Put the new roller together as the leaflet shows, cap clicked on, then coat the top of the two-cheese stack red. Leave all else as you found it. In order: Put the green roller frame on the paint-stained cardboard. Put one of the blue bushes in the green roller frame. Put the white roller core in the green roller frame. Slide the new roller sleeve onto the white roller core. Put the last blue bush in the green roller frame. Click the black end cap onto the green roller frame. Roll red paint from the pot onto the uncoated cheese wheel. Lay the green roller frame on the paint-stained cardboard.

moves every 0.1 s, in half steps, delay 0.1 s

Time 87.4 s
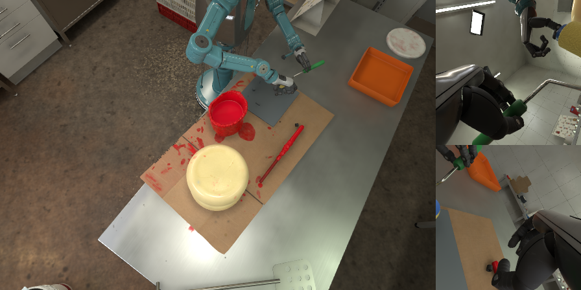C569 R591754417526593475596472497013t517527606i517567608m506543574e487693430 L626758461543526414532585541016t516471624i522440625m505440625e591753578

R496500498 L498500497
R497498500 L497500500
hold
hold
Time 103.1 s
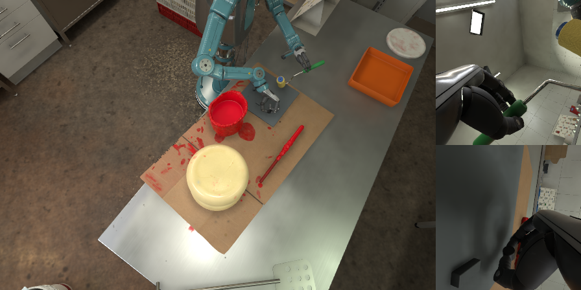C569 R578783408491569428599500488005t517532606i518560608m507544567e490725436 L626758461543526414531585542016t516471624i522441625m504440625e590753578

R503458520523510484500
R505470529536514477500
R504476535543516474500
R503478536545518473500e480478500
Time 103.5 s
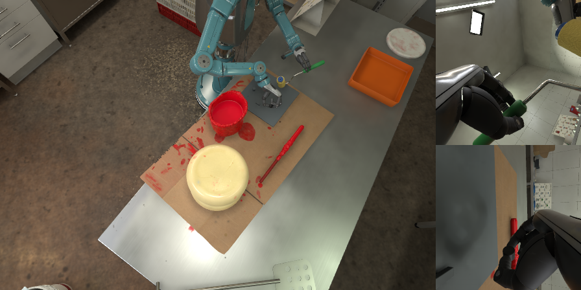C569 R579776413496582443597490479005t517532606i518560608m507544567e487718434 L626758461543526414532585542016t515471624i521441625m504440625e590753578

R504476535543518471500e475490507
R507472535545518470500e469508516
R507468535545518470500
R507466535546518472500
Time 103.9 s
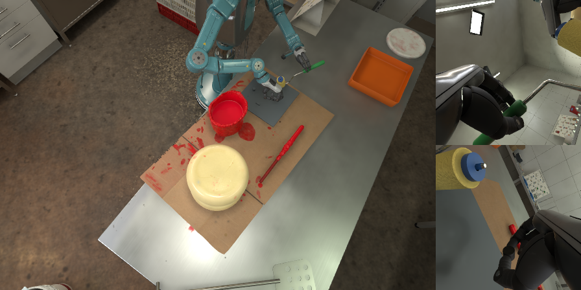C569 R581771422510596473590480462005t517532606i518560608m507544567e481719437 L626758461543526414532585542016t515471624i521441625m504440625e590753579

R509466534545518473500
R509468534543518471500
R509470531545518470500
R508474529545518470500e479530532
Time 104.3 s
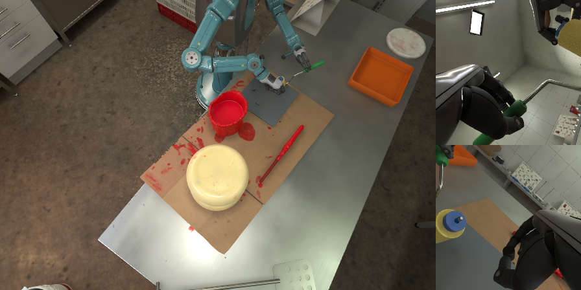C569 R583764431528596502580477444005t517532606i518560608m507544567e476727444 L626758461543526414532585542016t515471624i521441625m504440625e590753579

R509476528545518470500e482530532
R508476529543516471500e485536537
R508478527543516471500e488542540
R507482525546518472500e490542543
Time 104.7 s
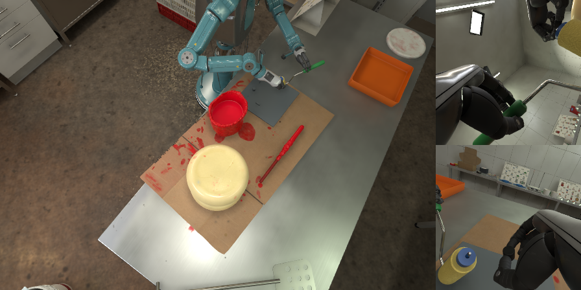C569 R586758438550583526567483428005t517532606i518560608m507544567e473734451 L626758461543526414532585542016t515471624i521441625m504440625e590753579

R506488521546518472500
R505492519545518470500
R505498516543518471500t501500500
R504500515542516472500
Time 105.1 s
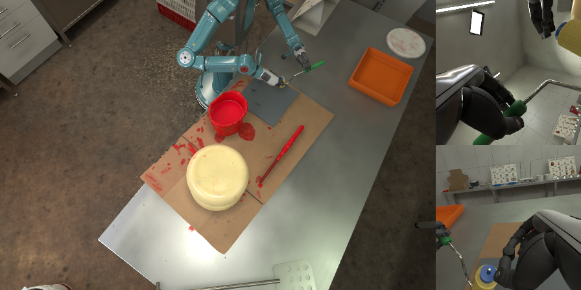C569 R588755443569558542554496416005t517532606i518560608m507544567e471743462 L626758461543526414532585542016t515471624i521441625m504440625e590753579

R505502514536514477500
R505508514526510482500
R508518514517506489500
R511528511
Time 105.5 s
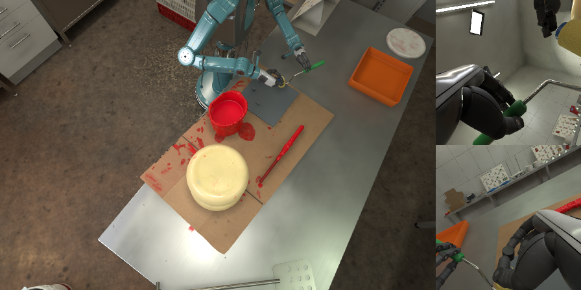C569 R589755446581536547547508412006t518531606i518560608m507544567e472749470 L626758461543526414532585542016t515471624i521441625m504440625e590753579

R509522508
hold
R500502500
hold
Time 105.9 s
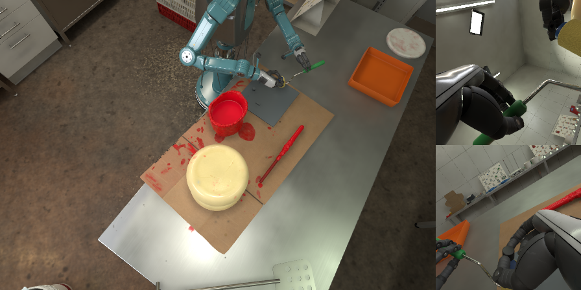C569 R591759447581535547547510412006t518531606i518560608m507544567e473751471 L626758461543526414532585542016t515471624i521441625m504440625e590753578

hold
R502504503492504496500
R505506506487508493500
R506508508487508493500t499501500
R505508506491506495500
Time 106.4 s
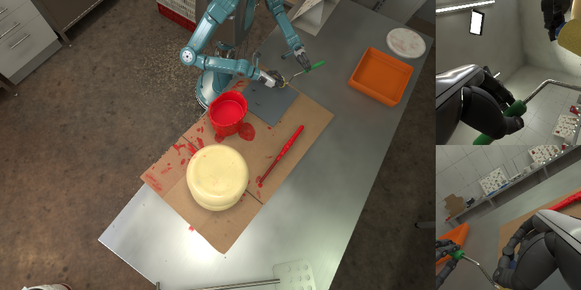C569 R592760448584535542544503410006t518531606i518560608m507544567e474754477 L626758461543526414532585542016t515471624i521441625m504440625e590753578

R502508503
R501508502
R503508500
R504508502
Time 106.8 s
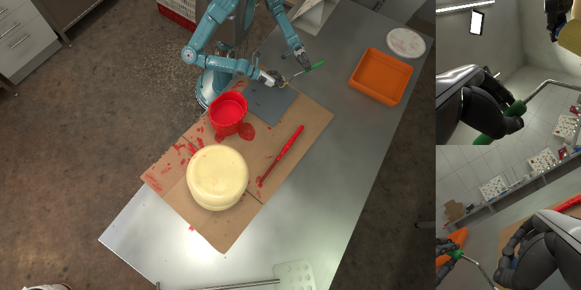C569 R592761448585535539542499409006t518531607i518560608m507544567e474755479 L626758461543526414532585542016t515471624i521441625m504440625e590753578

hold
hold
hold
Rt499503498i501495498
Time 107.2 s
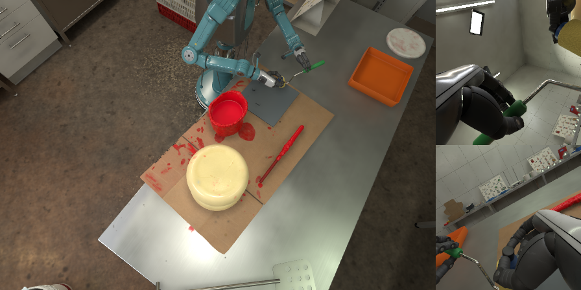C569 R593762448585535539542499409006t518531607i518560608m507544567e475756479 L626758461543526414532585542016t515471624i521441625m504440625e590753578

Rt499505497i501493497m500500498
R500502500t500505497m500500497
R501504502t500505498i501492496
R501506502m500501498
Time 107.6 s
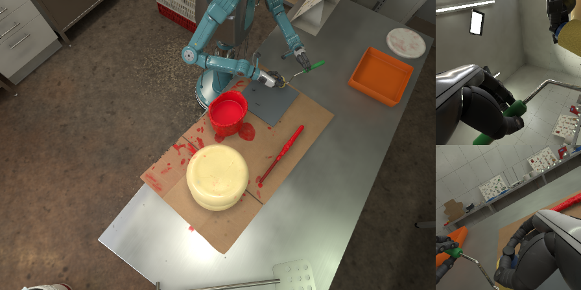C569 R593762449585535539542499409005t517532606i518560608m507544564e475756479 L626758461543526414532585542016t515471624i521441625m504440625e590753578

R503506500i502492496
R503506500
R502506503
R502508503
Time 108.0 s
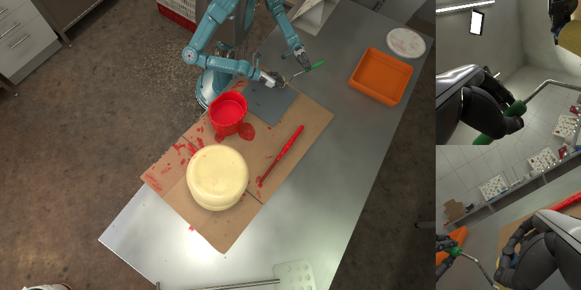C569 R593763449585534539542499409005t518532606i519560608m507545563e475756480 L626758461543526414532585542016t515471624i521441625m504440625e590753578

R502510503t500506498i501491496m500500499
R504510502t500507497i501490495
R505512504t500508496i502489494
R505514504t499510496i502488493
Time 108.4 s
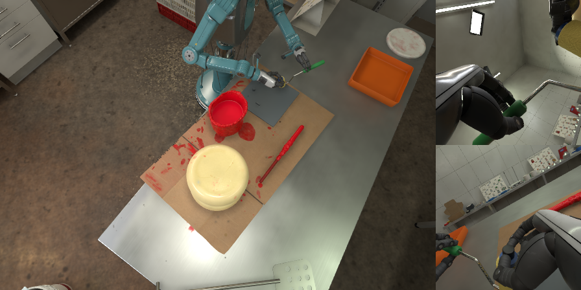C569 R594764449585534539542499409004t519533605i519559608m507545563e475756480 L626758461543526414532585542016t515471624i521441625m504440625e590753578

R505516504t499511496i502486493
R506518505t498512495i501485492
R502500499
Rt499512495
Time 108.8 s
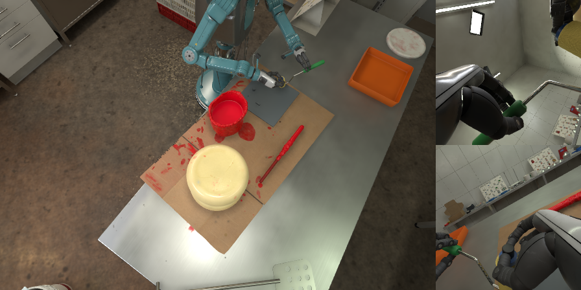C569 R593764449585535539542499409004t519534605i521559608m507545562e475756480 L626758461543526414532585542016t515471624i521441625m504440625e590753578

Ri500486492
R501504502
hold
hold
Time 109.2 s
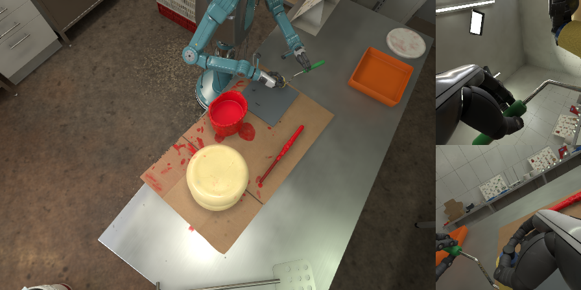C569 R594764449585535539542499409004t519534605i518559608m507545562e476756480 L626758461543526414532585542016t515471624i521441625m504440625e590753579

R500500500
R497496500
R496492498
R496492498t500509496i502489495
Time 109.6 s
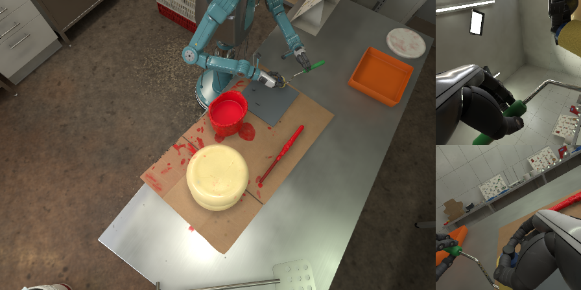C569 R593763449585535539542500409004t519533606i518559608m507545562e475756480 L626758461543526414532585542016t515471624i521441625m504440625e590753579

R499494498t500505498i501493497
hold
hold
hold
Rt500503498i501496498
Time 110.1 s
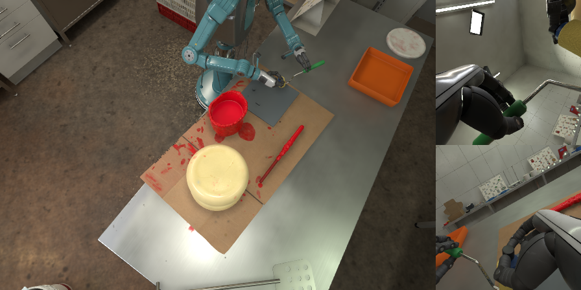C569 R593762448585535539542500409004t518533606i518560608m507545562e475756479 L626758461543526414532585542016t515471624i521441625m504440625e590753578

Rt500501500i500499500
Rt500499500i500501500
Rt500498500i500501499
Rt500497499i500502499
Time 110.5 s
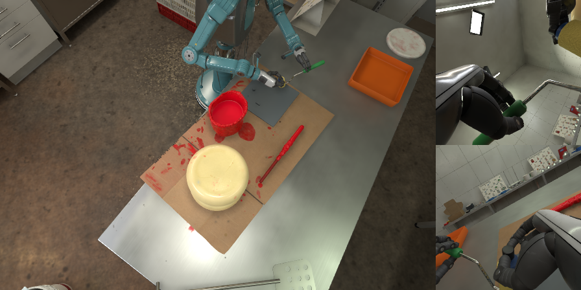C569 R593762448585535539542500409006t518532607i518561609m507545562e475756479 L626758461543526414532585542016t515471624i521441625m504440625e590753579

Rt500497500i500502500
Rt499494501i499506500m500499504
Rt499497500m500498507
Rt499499500i499503499m500499508
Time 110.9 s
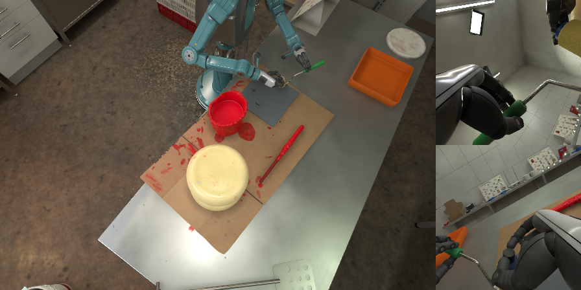C569 R593762448585535539542500409013t518527607i517566608m507544565e475756479 L626758461543526414532585542016t515471624i521441625m504440625e590753578

Rm500500506
Rm500500505
hold
R497498500
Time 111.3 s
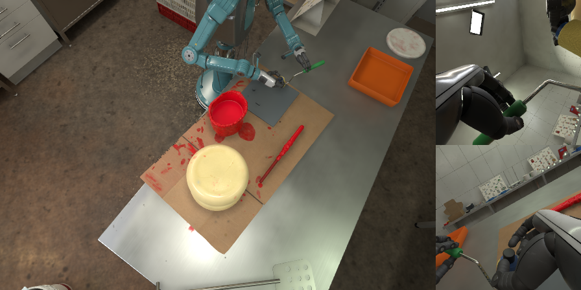C569 R593762448585535539542500409013t517527606i517567608m507543573e475756479 L626758461543526414532585542016t515471624i521441625m504440625e590753578

R496494498 Lt501479493m501507497
hold
hold
hold
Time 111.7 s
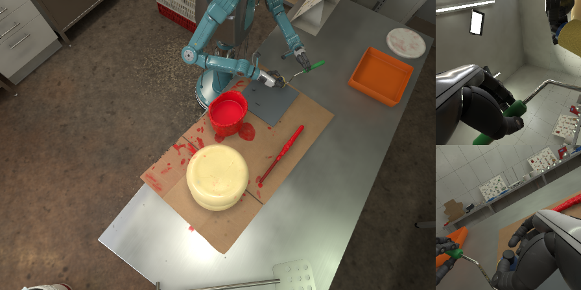C569 R592761448585535539542500409013t517527606i517567608m507543574e475755479 L626758461543526414532585542016t515471624i521441625m505440625e590753578

Rt500505500i500495500
R501502502
Ri500495500
Ri500495500
Rt500501500i500495500
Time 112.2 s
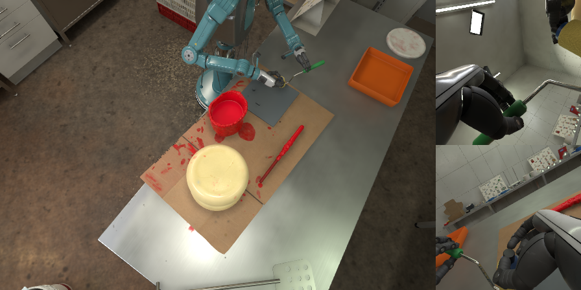C569 R593762448585535539542500409006t517531607i518562608m507543574e475756479 L626758461543526414531585542016t515471624i521441625m505440625e590753578

Rt500497500i500499500
Rt501503497i501496497m500500499
Rt501510495i502491494m500500497
R501502502t501513494i502489493
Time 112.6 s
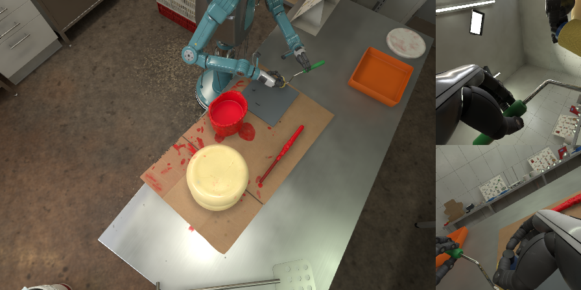C569 R593762448585535539542500409005t518531606i518560607m507543573e475756479 L626758461543526414532585542016t515471624i521441625m505440625e590753578

R501504502m500500497
R503506500t501514493i503486493m500500497
R504508502m500500497
R505510504m500500497
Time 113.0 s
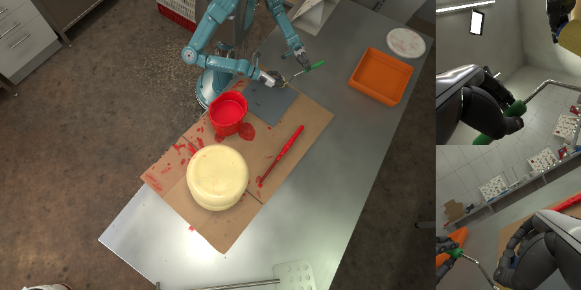C569 R593762448585534539542499409004t518533606i521560608m507543569e475756480 L626758461543526414532585542016t515471624i521441625m505440625e590753578

R504512505
R505512504t501512495m500500497 L500500500
R505514504
R505516504t502512495m500500497
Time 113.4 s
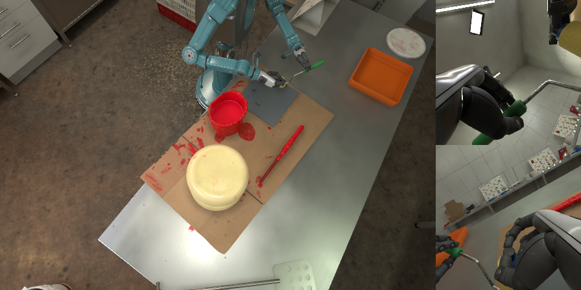C569 R593763449585534539542499409002t518534605i523559608m507543566e475756480 L626758461543526414532585542016t515471624i521441625m505440625e590753579

R506516505
R506518505
R502500499500500500500m500501499
R499500498
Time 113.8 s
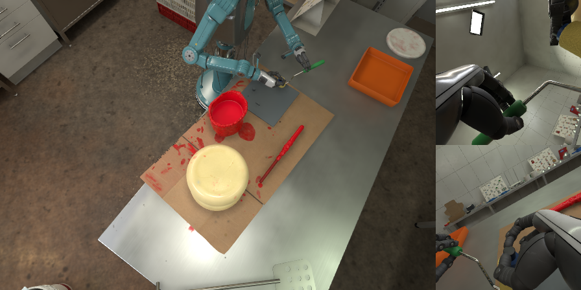C569 R594763449586534539542499409002t519534605i523559607m507543564e475756480 L626757461543526414532585542016t515471624i521441625m505440625e590753579

R500502500
hold
R500504500501500502500
hold
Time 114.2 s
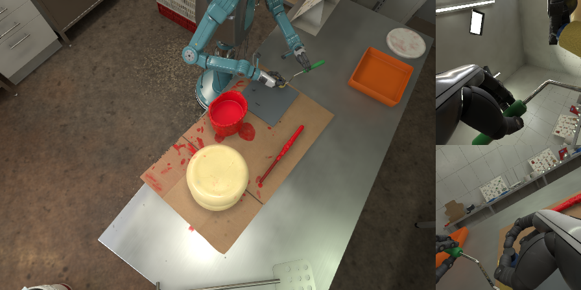C569 R593763449586534539542498409002t518534606i523559607m507544563e475756480 L626758461543526414532585542016t515471624i521441625m505440625e590753579

R500502500
R498500501
R497496500
R496494498t503512494i498486492m500501500
